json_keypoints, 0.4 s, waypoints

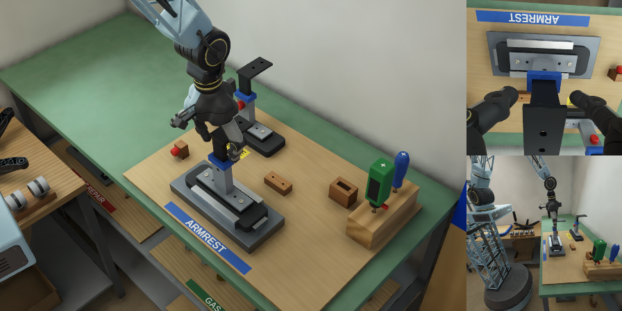R 628 -19 1057, 7 3 -100, -14 99 2, 69, tips 0 -47 176, 30 123 158, 0 45 178, -30 123 158. Camera 186 -782 1872, 38 61 -70, 81 -58 -6
{"arm": {"points": [619.6, -22.9, 1176.2, 634.4, -63.0, 1055.5, 621.9, 25.1, 1057.5], "thumb": [0.0, -47.2, 176.0], "index": [30.3, 123.0, 158.1], "middle": [0.0, 45.1, 177.8], "ring": [-30.3, 123.0, 158.2]}}

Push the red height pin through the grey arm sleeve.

{"arm": {"points": [616.4, -23.4, 1176.0, 631.2, -63.5, 1055.3, 618.6, 24.5, 1057.3], "thumb": [0.0, -45.7, 175.9], "index": [30.3, 123.8, 157.4], "middle": [0.0, 43.9, 177.8], "ring": [-30.3, 124.8, 156.5]}}
